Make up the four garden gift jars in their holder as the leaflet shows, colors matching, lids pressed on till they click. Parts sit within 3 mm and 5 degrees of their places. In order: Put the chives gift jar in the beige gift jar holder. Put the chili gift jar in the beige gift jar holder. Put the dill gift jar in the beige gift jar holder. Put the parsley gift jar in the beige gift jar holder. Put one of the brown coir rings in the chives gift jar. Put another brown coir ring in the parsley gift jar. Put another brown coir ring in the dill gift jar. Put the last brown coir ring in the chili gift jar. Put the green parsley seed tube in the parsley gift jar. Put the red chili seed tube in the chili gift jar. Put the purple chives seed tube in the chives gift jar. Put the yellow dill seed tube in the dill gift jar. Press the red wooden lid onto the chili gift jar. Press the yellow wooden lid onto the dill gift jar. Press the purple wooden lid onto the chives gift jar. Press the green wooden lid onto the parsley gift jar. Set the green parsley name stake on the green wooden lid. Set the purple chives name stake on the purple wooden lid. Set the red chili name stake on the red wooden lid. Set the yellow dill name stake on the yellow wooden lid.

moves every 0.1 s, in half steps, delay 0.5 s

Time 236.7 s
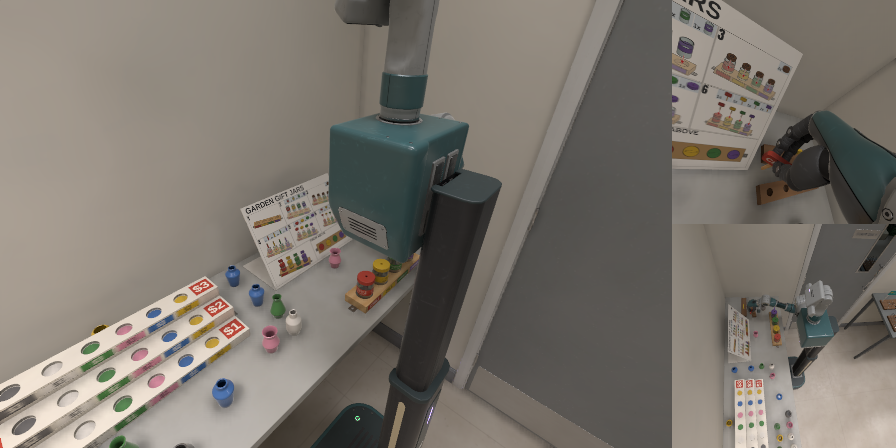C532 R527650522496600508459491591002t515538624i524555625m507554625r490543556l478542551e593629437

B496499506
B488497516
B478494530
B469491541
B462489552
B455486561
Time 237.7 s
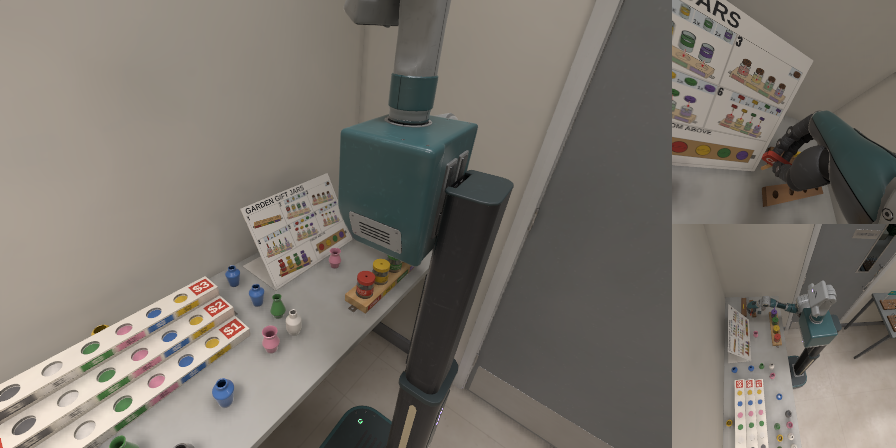C532 R524650518495600508453491588002t515538624i524555625m507554625r490543556l478542551e596629437

B439480585
B440480584
B443481581
R499500498 B446482576
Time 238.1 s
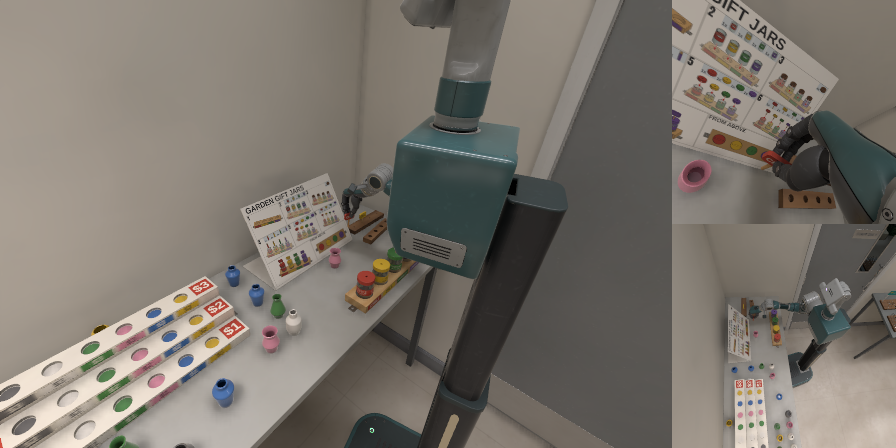C532 R518650505494600507438491578002t515538624i524555625m507554625r490543556l478542551e603629439

B450484569
B456486561
B463489552
B471491541
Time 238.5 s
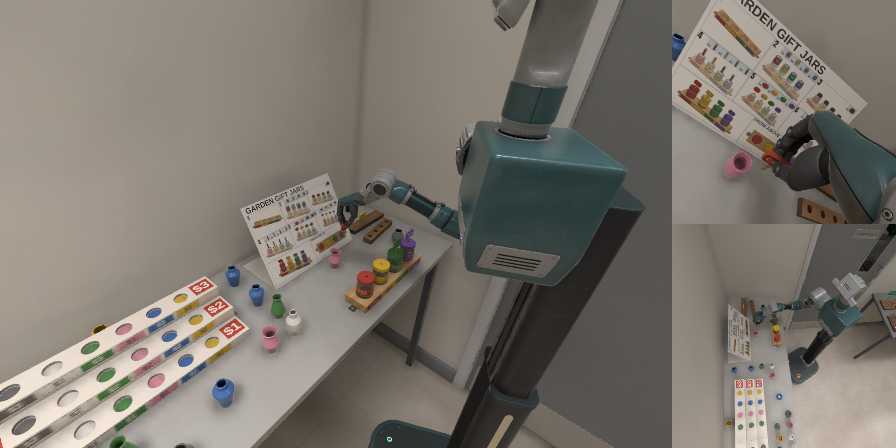C532 R515650487492600505421491561002t515538624i524555625m507554625r490543556l478542551e612629444

B479494529
B488497516
hold
hold
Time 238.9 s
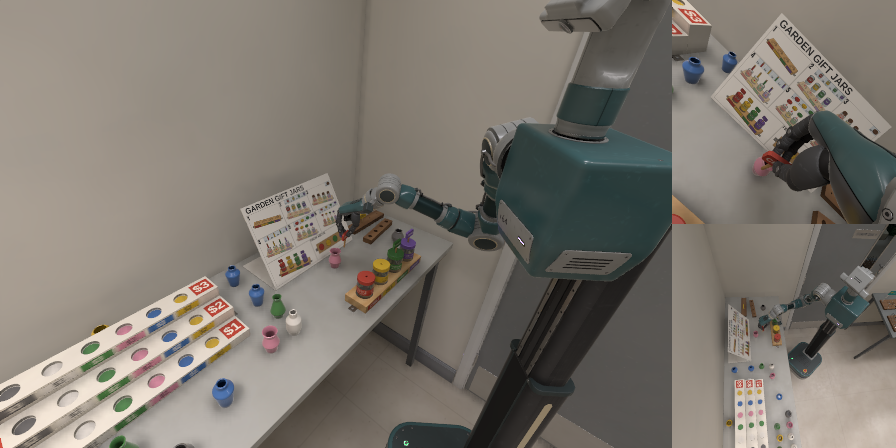C532 R515650473491600503411491544002t515538624i524555625m507554625r490543556l478542551e619629449

hold
hold
hold
hold
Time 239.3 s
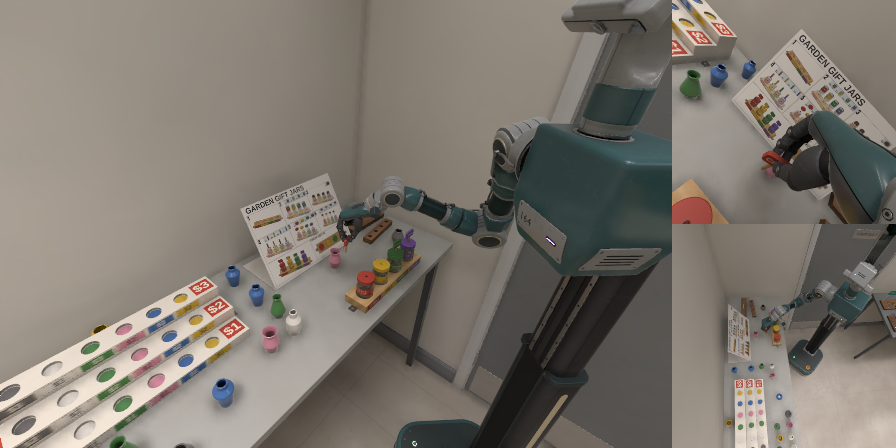C532 R516650466491600503407491536002t515538624i524555625m507554625r490543556l478542551e621629452

R517496481500510500500
R532494462500520500500
R545492444500528500500
R553490439500532500500
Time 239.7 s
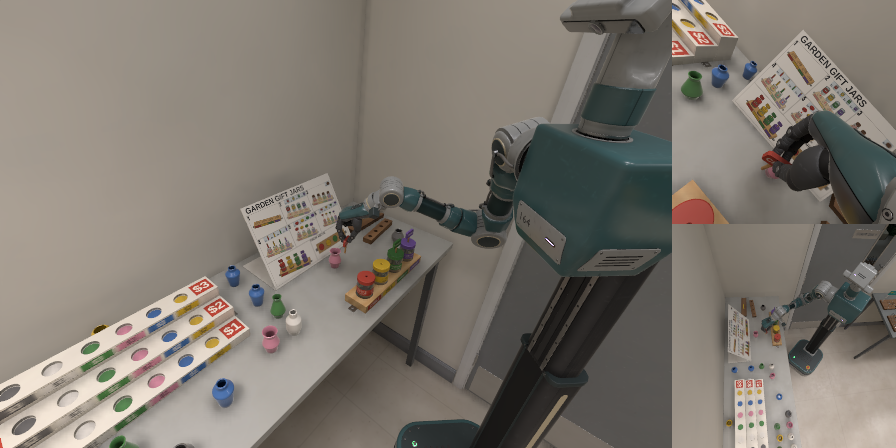C532 R515651466491600503407491536002t515538624i524555625m507554625r490543556l478542551e621629452

R555490437500534500500e533508444
R555496439500534500500e537496472
R542510452500528500500e534490496
R528526468500520500500e528488507
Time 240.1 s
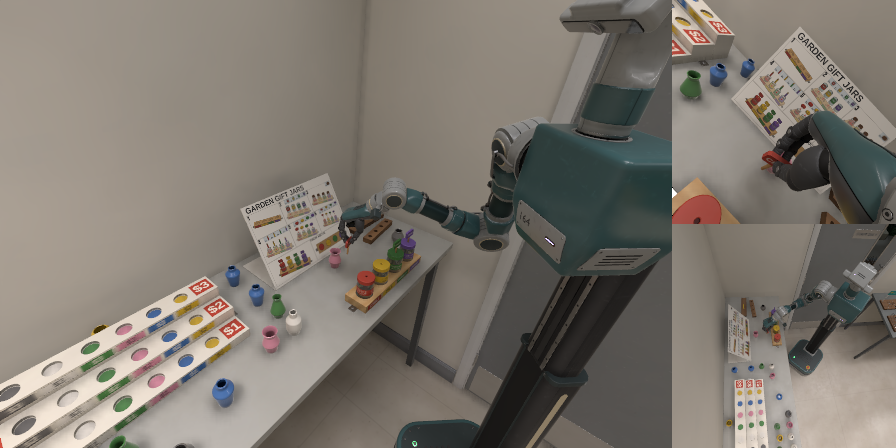C532 R518650463491600503410491542002t515538624i524555625m507554625r490543556l478542551e623631447

R515532483e519490515
R506530492e513492519
R502518496e505494514
Re502496508
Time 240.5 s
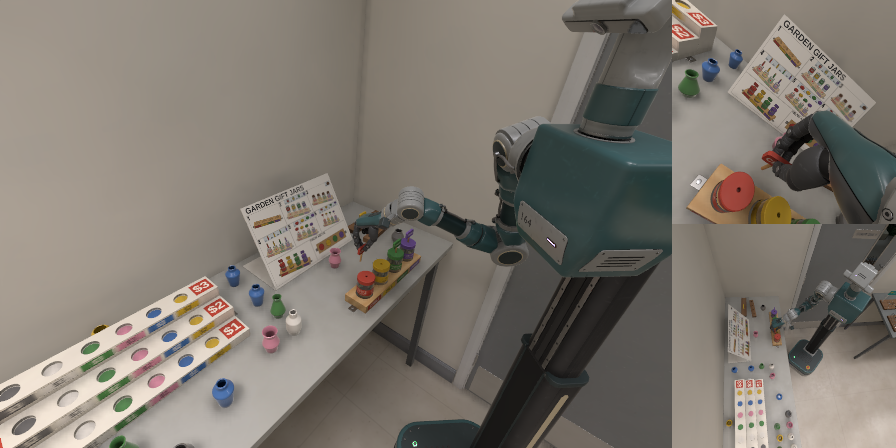C532 R528648451492600505421490561002t515538624i524555625m507554625r490543556l478542551e630633436

hold
hold
hold
hold
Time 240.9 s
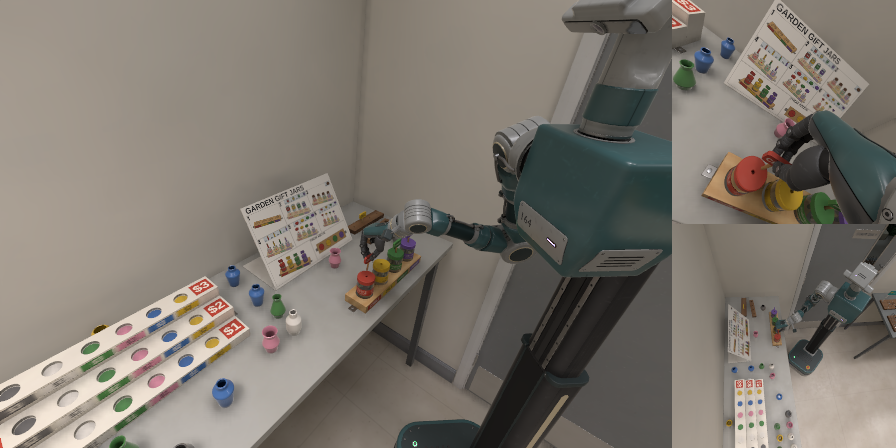C532 R533654447492600506427490568002t515538624i524555625m507554625r490543556l478542551e634631438

R498500498
hold
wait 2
R495504490500496492500
R493508484499494486500
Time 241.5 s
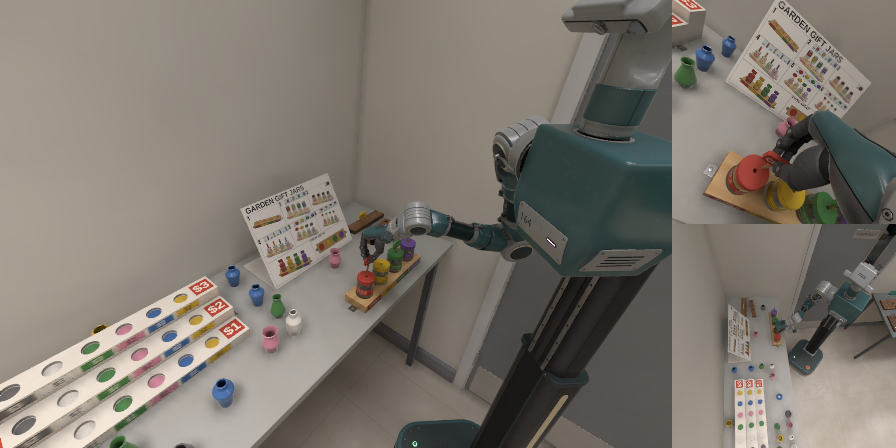C532 R532655447492600506427490567002t515538624i524555625m507554625r490543556l478542551e634631439

R493508488499494488500
R498504494
hold
hold
hold
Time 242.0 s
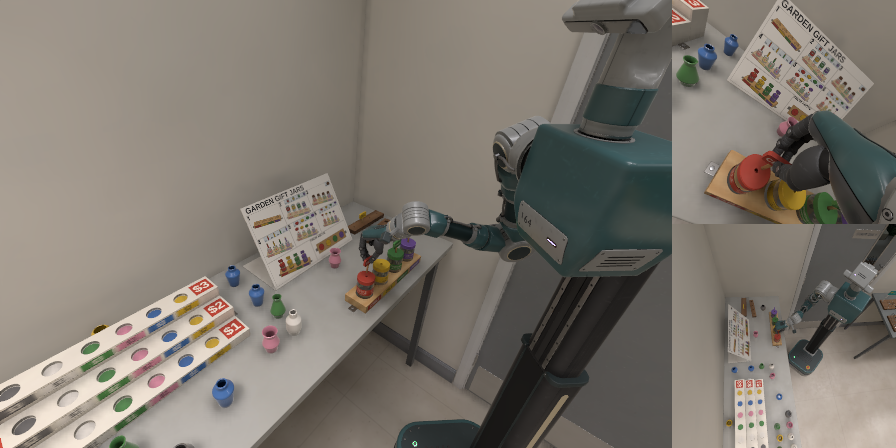C532 R532655446495600505425493566002t515538624i524555625m507554625r490543556l478542551e633631439

R500502498
R500504500
R500508500
R500510498
